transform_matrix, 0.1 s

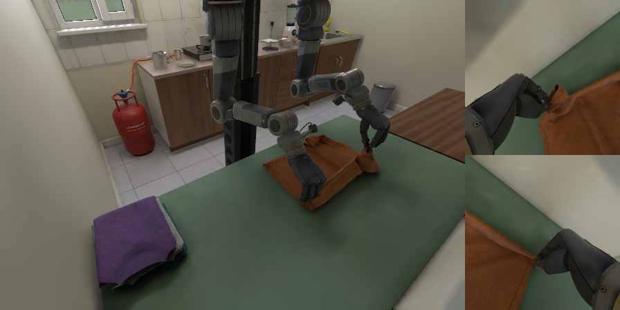R 502 -191 855, 15 -1 -99, 99 -7 15, 0, tips 16 38 125, 17 51 125, 5 45 125, -13 47 121, -27 49 109. L 500 109 915, 17 0 -99, -99 -1 -17, 0, tips 16 -40 124, 24 -51 126, 3 -47 125, -13 -47 122, -28 -49 110. Base. Camera 733 -627 1354, -66 44 -61, 57 82 -2
right matrix: 0.075 0.986 0.149 0.502 0.997 -0.075 -0.009 -0.191 0.002 0.149 -0.989 0.855; gripper: 0.000; thumb: 0.016 0.038 0.125; index: 0.017 0.051 0.125; middle: 0.005 0.045 0.125; ring: -0.013 0.047 0.121; little: -0.027 0.049 0.109
left matrix: 0.010 -0.985 0.171 0.500 -1.000 -0.009 0.005 0.109 -0.003 -0.171 -0.985 0.915; gripper: 0.000; thumb: 0.016 -0.040 0.124; index: 0.024 -0.051 0.126; middle: 0.003 -0.047 0.125; ring: -0.013 -0.047 0.122; little: -0.028 -0.049 0.110
base: 0.000 0.000 0.000

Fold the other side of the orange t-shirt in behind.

right matrix: 0.075 0.982 0.174 0.497 0.997 -0.074 -0.011 -0.190 0.003 0.175 -0.985 0.851; gripper: 0.001; thumb: 0.018 0.062 0.114; index: 0.019 0.036 0.120; middle: 0.005 0.040 0.122; ring: -0.013 0.048 0.121; little: -0.027 0.050 0.109
left matrix: 0.079 -0.976 0.203 0.483 -0.997 -0.076 0.022 0.108 -0.006 -0.204 -0.979 0.906; thumb: 0.017 -0.062 0.115; index: 0.020 -0.038 0.120; middle: 0.005 -0.041 0.122; ring: -0.013 -0.048 0.122
